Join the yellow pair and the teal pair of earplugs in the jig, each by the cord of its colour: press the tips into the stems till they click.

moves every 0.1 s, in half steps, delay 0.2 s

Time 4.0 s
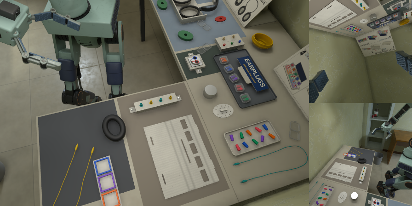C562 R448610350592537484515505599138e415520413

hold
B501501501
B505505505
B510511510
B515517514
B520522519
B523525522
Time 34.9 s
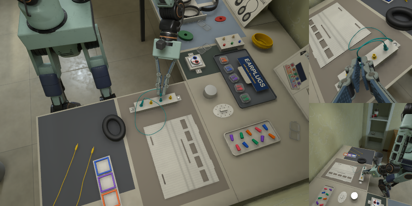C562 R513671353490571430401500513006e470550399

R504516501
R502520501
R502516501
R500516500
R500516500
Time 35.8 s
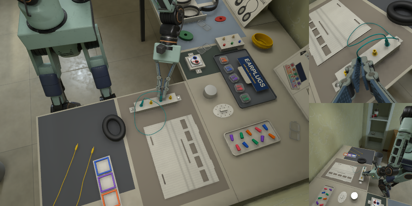C562 R514677354490570430401500514006e473553399

hold
hold
R498506499
R498500499
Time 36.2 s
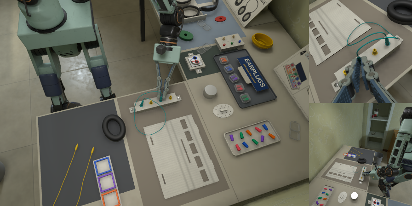C562 R514678354490570429401500514005e474554400

hold
hold
R500500500500500500524
hold
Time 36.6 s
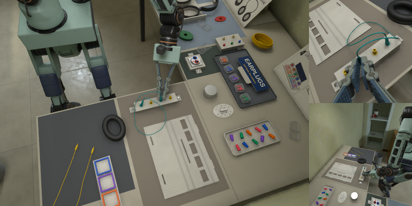C562 R514678354490571430401500513006e473554399

hold
hold
hold
hold
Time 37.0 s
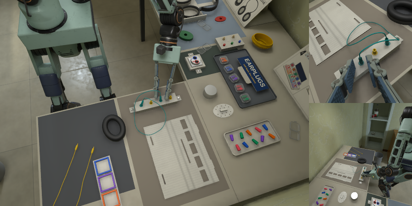C562 R514678354490571430401500513030e473554399

hold
R501494510
R502486523
R504472534
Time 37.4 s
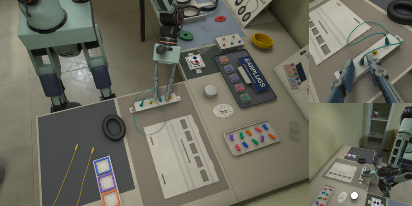C562 R514677354490571430401500513030e473554399

R504458537
R502436533505502503500
R496418524514506507500
R484406499525510509500e434444466
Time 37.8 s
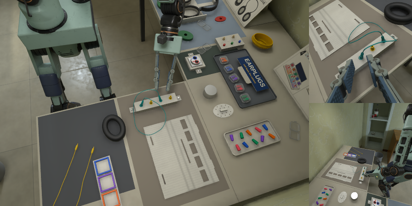C562 R514670361490571430401500513030e471550402

R469404474534514513500e423446449
R451416448542516513500e419454441
R437438429547518509500
R427462418549520506500
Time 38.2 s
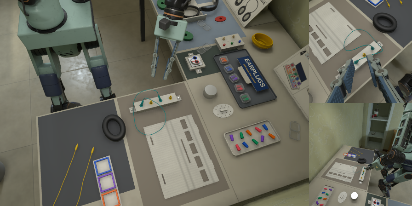C562 R510650359480582447403489520030e458539397

R425480414549522502500
R424494413550520497500
R423506410552520494500
R425516411550518490500
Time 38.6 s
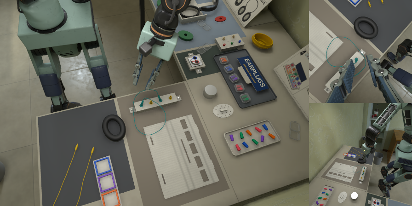C562 R494643342473595483406478528030e442534383

R426524412549516487500
R425532414548514482500e445564391
R427538418546510478500e441578391
R429546419544506474500
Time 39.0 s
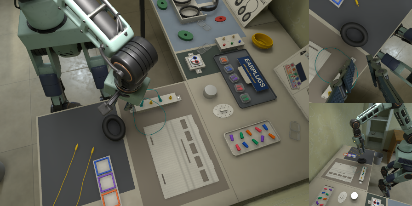C562 R478646323482596523408475531030e432541363

R431554423543502471500
R433566427541498467500
R439574433538492465500
R449578447527490470500
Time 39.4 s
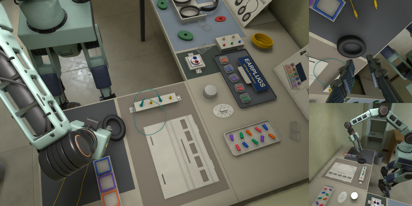C562 R462657306502584554405484527030e420561340

R466576465516492479500
R482562483507494490500
R493548493
R498526499
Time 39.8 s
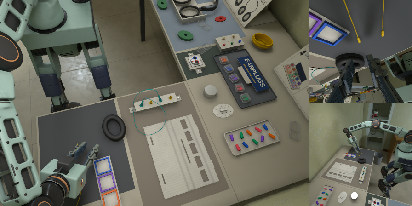C562 R452673296514571569402500520030e414594327

R502510501
R502502501500500500500
hold
hold
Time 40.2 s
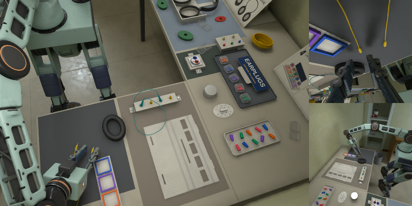C562 R451678295514571569402500519030e415601326

R501500498500500500487
R500502500
R498506503
R498508503
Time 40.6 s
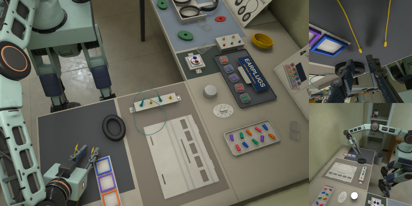C562 R451678295514571570402500519025e416601326

R499510504499500502500
R499510504
R499510504
R497510505
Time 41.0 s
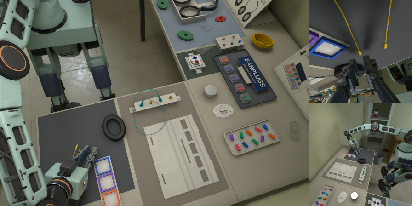C562 R451680296513571569402500519017e415601326

R499510504
R499508504
R499510504
R499510502
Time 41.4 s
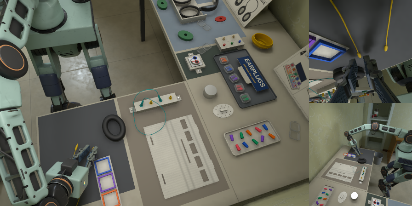C562 R451682297513571569402500519017e415600326

R501510503
R499510504
R499510504
R499510502
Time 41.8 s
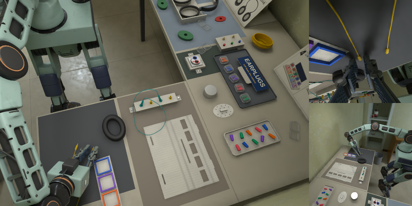C562 R451684298513571569402500519017e414601326

R500500500
hold
hold
hold
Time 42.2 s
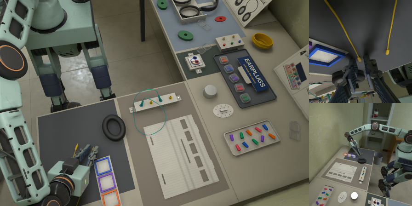C562 R451684298513571569402500519017e414601326

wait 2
R500504500
R500506500500500500490
hold
R500508500
hold
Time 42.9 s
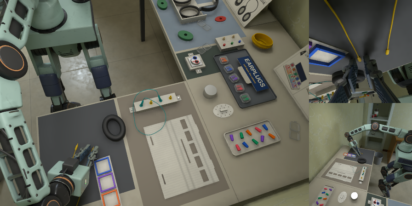C562 R451685298514571569402500519009e414601326

R500504500
R500492500497498501500
R500476500497496501497
R499450504495496504500
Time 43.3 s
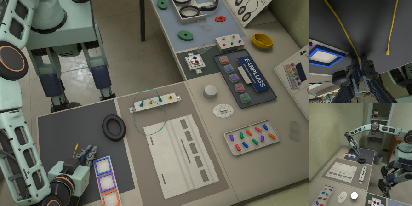C562 R451685298513571569402500519006e414601326

R500430507491494506500
R500404514484494513500
R503390521478496522500
R509382530472498527500
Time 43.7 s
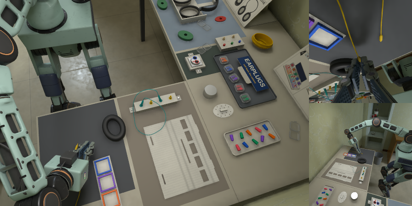C562 R451673299508575565401497515006e414589328

R512388537470500530500
R516392544469504532500
R522394550467504531500e524394593
R530400556466502530500
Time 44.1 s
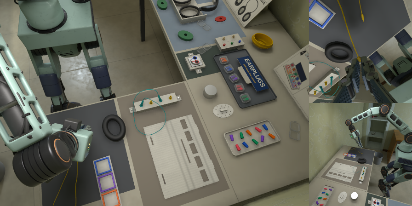C562 R453648306491587548404480518006e417559341

R537406560463500526500
R545414569463498523500
R550426572462496520500
R560438576460492517500
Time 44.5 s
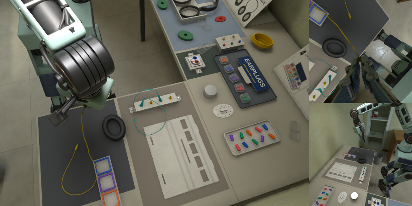C562 R460626319472593523409467527006e423537363

R569450580461490512500
R576470580462488506500
R586488577464486503500
R589508572468484501500
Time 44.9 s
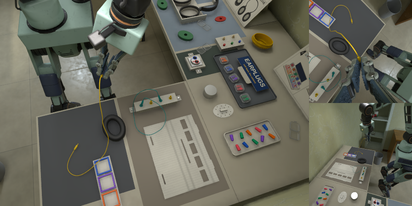C562 R474614336462592493411466532006e427527383

R594526565472484496500
R590546556473486494500
R589562547474486492500
R585578535475486491500
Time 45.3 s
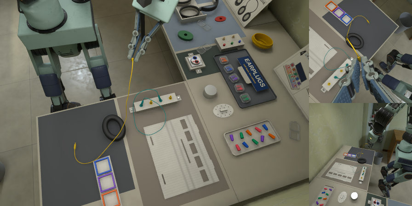C562 R496618352466587464407475528006e438528392

R575588524474488488500e565536500
R565598514476486486500
R556604506474484485500
R546610499472482484500
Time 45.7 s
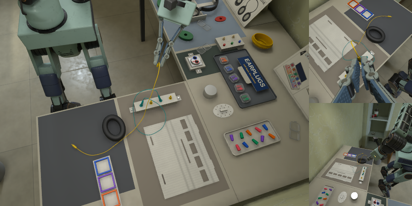C562 R511634358475581446404485523006e450535393

R538614494473480482500
R527600489483486486500
R517586489493494493500
R509566489501502498500
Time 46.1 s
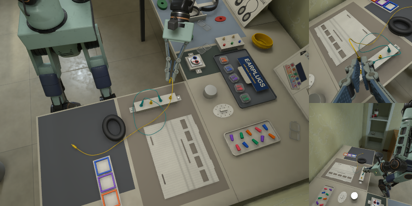C562 R521658358491570429401499512006e465545397

R506548492504504501500e521534483
R501528496
R499514497502500501500
R500504500
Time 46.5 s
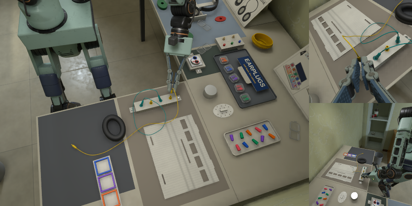C562 R523671356491570429401500513006e473555396

hold
hold
hold
hold
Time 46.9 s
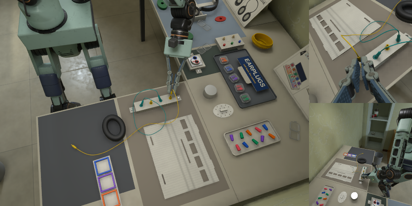C562 R523672356490570429401500513006e474556395

R499508502
R499514502
R501518503
R501516503
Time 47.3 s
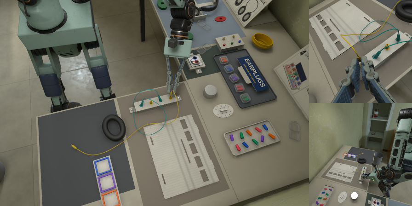C562 R523673356490570429401500513006e474556395

R500514500
R498514499
R500516500
R499520502
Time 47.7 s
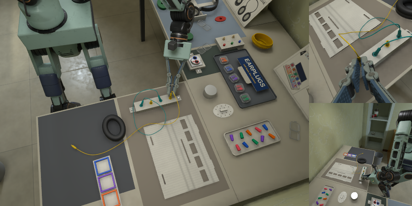C562 R523676356491570429401500513006e476558395

R499522502
R499522502
hold
hold
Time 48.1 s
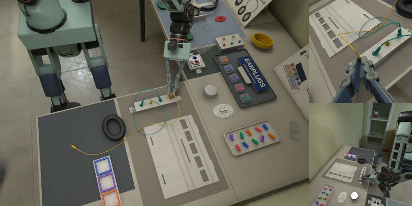C562 R523677357491569428401500513005e477560396

R499508502
R499504502
R500502500
hold
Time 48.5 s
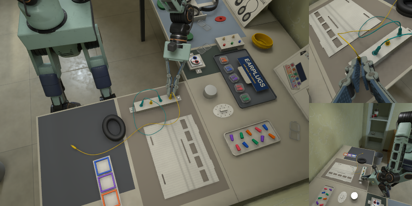C562 R523678357491569428401500513005e477560396

hold
hold
R499502502
hold
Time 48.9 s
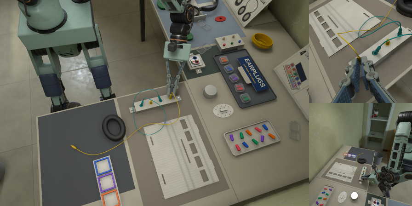C562 R523678356491570429401500513006e477560396

hold
hold
hold
hold
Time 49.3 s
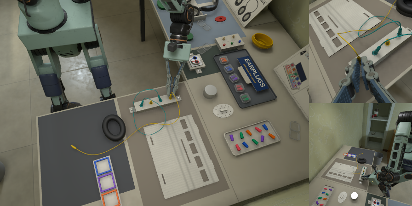C562 R523678357491570429401500513006e476560396

hold
hold
hold
hold
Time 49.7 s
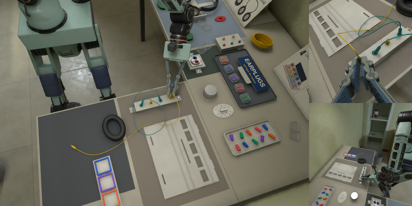C562 R523678357491570429401500513006e476560396

hold
hold
hold
hold
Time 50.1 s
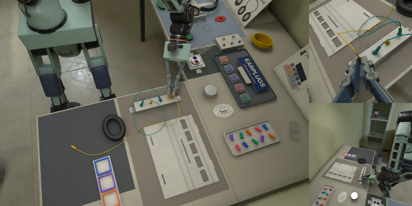C562 R523678357491570429401500513006e476560396

hold
hold
hold
hold
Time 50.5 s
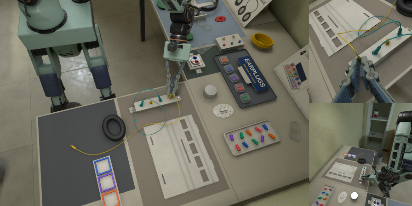C562 R523678357491570429401500513006e476560396

hold
R500502500502500501524
hold
hold
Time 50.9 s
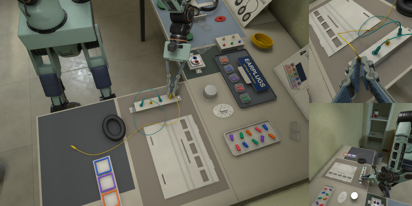C562 R523678357491570429401500513006e476560396

hold
hold
hold
R499496504
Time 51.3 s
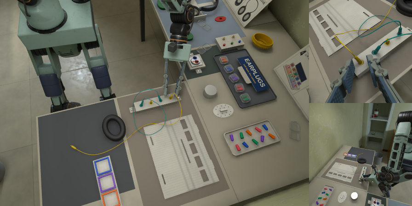C562 R523678357490570430401499513030e476560395

R501490517
R503478528
R504462537
R503446536504498505500
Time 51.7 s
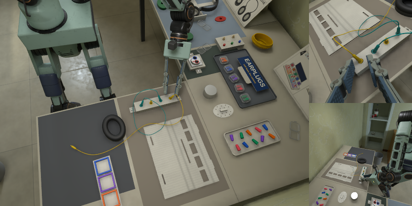C562 R523675360490570430401500513030e476558397

R496428528509492516500
R485416512517486526500e452450478
R471414490525480534500
R456422468529478539500
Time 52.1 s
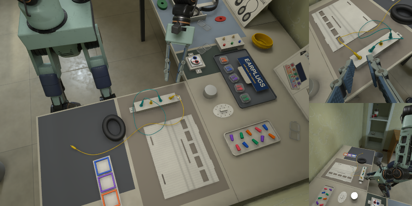C562 R523663366488573432401492508030e471552398

R438434449533478541500
R424450434534478539500
R413466425533480537500
R407482423535482533500
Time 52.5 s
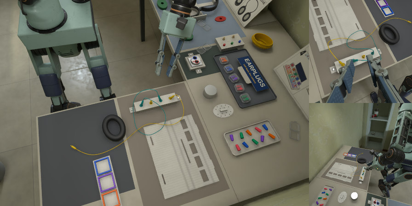C562 R512647358477582447407465487030e458541390

R405494422538484530500
R406504425537486524500e452500442
R404510424538486523500e452508439
R403518426540486519500e457516438
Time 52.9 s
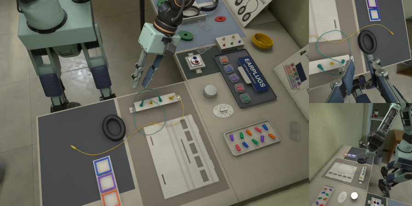C562 R490644340462587469421452461030e442537376

R408524429539486517500e462524438
R408530429542486516500
R407536431546486514500
R409544432547486512500
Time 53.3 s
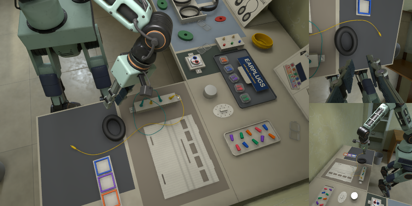C562 R471648326454588488431457442030e435540366

R414550435548484511500
R420556439550484512500
R426562446550484512500
R436568452545484511500
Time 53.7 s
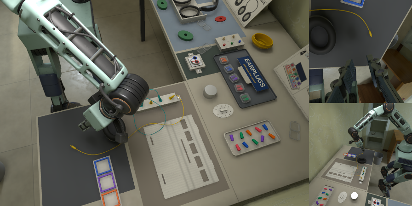C562 R452658312447583515441477423030e429553349

R452570463533488508500e504604450
R470566477521492504500e502582468
R483552489
R493536496502496501500
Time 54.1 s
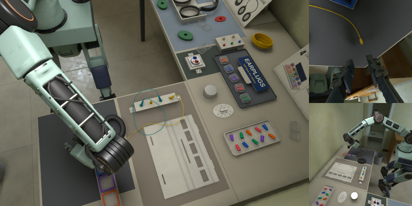C562 R438674302439571536450500414030e429580333

R499516497
hold
hold
R497508501498502499495
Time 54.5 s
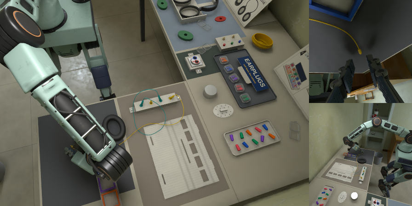C562 R437679301438570535451501413030e430584332

R494518501
R493524500497502501500
R493522500497502501500
R496518499
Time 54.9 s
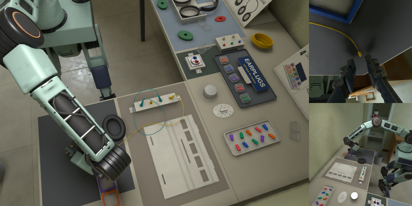C562 R437681302439571535450500413025e429585332

R497516501500500500482
hold
hold
R496506495
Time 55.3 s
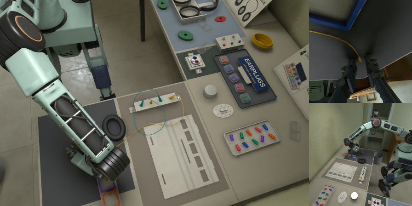C562 R436684302439571536449500414010e430587332

R498504496
R498492496
R501476496498500499497
R505450496494500498500
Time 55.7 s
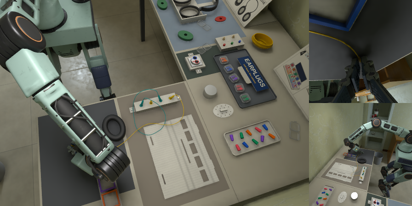C562 R436685302439571535449500414006e429587332

R515428496485502497500
R527414499468504493500e481400535
R539408502455504489500
R553410511447506486500
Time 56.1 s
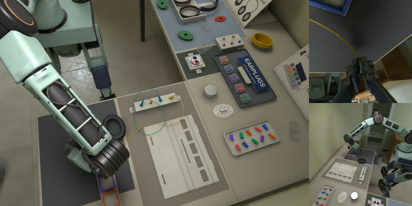C562 R439670301442577527448490415006e427572336

R566418520447506486500
R579428529448506484500
R590432538449508483500
R595442549450508481500
